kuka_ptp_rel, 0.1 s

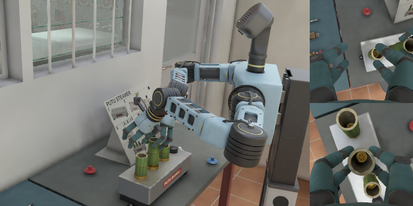R joints 83 10 -89 109 -115 74 -43, 383 128 204, 26 35 -90, 81 -59 0, 24, tips 19 -20 131, 19 21 130, -19 23 131, -19 -23 131. L joints 87 96 -80 139 -93 60 -75, 422 264 277, 49 -29 -82, -50 -86 0, 47, tips 18 32 131, 19 -32 131, -19 -32 131, -19 32 131. Torso joints 739. Base. Camera 119 1395 826, 20 -92 -33, -97 -23 7

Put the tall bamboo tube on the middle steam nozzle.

R: GRIP(9.7)
L: GRIP(48.1)
